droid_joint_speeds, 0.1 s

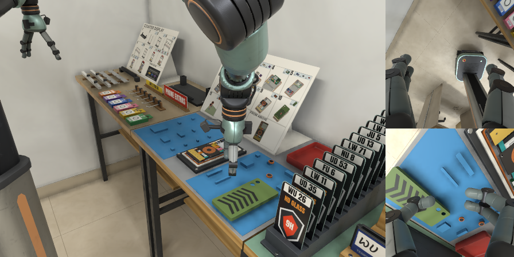R joints -41 50 101 43 -56 -2, 214 -462 837, 1 -1 -100, 98 21 1, 46, tips 0 -32 129, 12 31 131, -12 31 131. L joints 14 20 102 21 -115 95, 469 332 1028, 0 0 -100, 0 -100 0, 126, tips 0 75 145, 12 -74 147, -12 -74 147. Torso joints 890. Base. Camera -427 -546 1283, 85 26 -46, 29 -96 0

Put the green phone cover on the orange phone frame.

[-0.50, 0.41, -0.11, 0.30, 0.58, -1.17, 0.63, 0.000, 0.000, 0.000, 0.000, 0.000, 0.000, 0.000, 0.000, 0.000, 0.00, 0.00, -0.01, 0.00, 0.00, 0.00, 0.00, 0.000, 0.000, 0.000, 0.000, 0.000, 0.000, 0.000, 0.000, 0.000, 0.000, 0.000, 0.000, 0.00]
